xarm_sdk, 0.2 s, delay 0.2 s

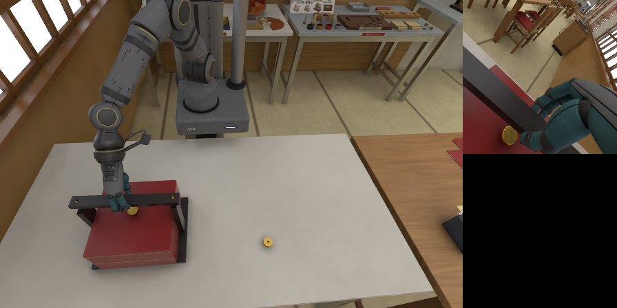R 528 -197 213, 1 0 -100, 100 -5 1, 25, tips 13 19 105, 20 56 105, 6 57 105. Base. Camera 840 23 754, -63 9 -77, 10 99 4
arm.set_servo_cartesian([527.6, -197.3, 212.7, 179.3, -0.2, 87.1])
arm.set_gripper_position(264)
arm.move_thumb(12.7, 19.2, 104.6)
arm.move_index(20.4, 56.4, 105.5)
arm.move_middle(5.6, 57.1, 105.0)
base.move(0.0, 0.0, 0.0)

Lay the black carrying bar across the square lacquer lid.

arm.set_servo_cartesian([527.3, -197.4, 201.4, 179.3, -0.2, 87.1])
arm.set_gripper_position(103)
arm.move_thumb(15.1, 35.2, 100.6)
arm.move_index(19.1, 47.7, 103.2)
arm.move_middle(4.9, 50.7, 102.7)
base.move(-0.1, 0.1, 0.0)
